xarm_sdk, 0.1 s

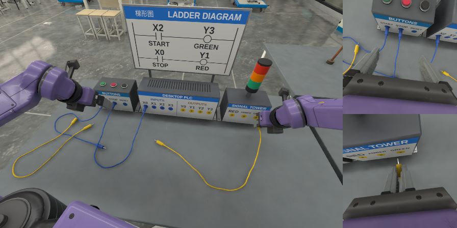R 591 -177 874, 47 12 -87, 25 -97 0, 11. L 410 422 954, 49 9 -87, 17 -98 0, 94. Base. Head 20 48. Camera 124 27 1352, 63 22 -75, 33 -94 0
right.set_servo_cartesian([590.9, -177.1, 873.6, -179.9, -29.2, 14.4])
right.set_gripper_position(103)
left.set_servo_cartesian([410.3, 421.9, 953.9, -180.0, -30.1, 9.9])
left.set_gripper_position(850)
base.move(0.0, 0.0, 0.0)
head.move(19.5, 48.4)

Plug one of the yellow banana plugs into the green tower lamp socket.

right.set_servo_cartesian([597.9, -181.7, 868.2, -179.9, -29.2, 11.5])
right.set_gripper_position(2)
left.set_servo_cartesian([410.1, 421.6, 954.1, -180.0, -30.1, 9.9])
